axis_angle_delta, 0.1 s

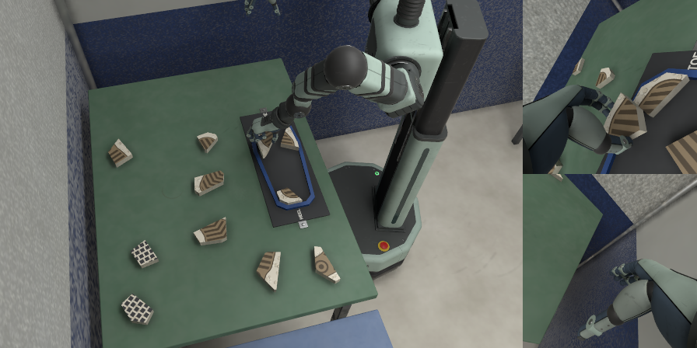R 460 -218 211, -1 0 -100, 100 0 -1, 81, tips 13 -10 103, 18 89 104, 3 90 105, -11 90 102. L 430 200 66, -1 -1 -100, -100 7 1, 42, tips 12 -8 104, 20 -65 105, 5 -61 105, -8 -37 47. Base. Camera 378 1122 1178, 4 -58 -81, -100 -7 0

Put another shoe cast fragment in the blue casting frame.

right position: 0.0 0.0 0.0; rotation: 0.51 -0.86 -0.09 0.1
left position: -0.2 0.2 -0.2; rotation: -0.03 0.18 0.98 0.2; gripper: 2.7; thumb: 0.1 -2.1 -0.3; index: -0.1 1.0 -0.2; middle: 0.0 1.0 -0.3; ring: 0.0 0.0 0.0
base: 0.0 0.0 0.0
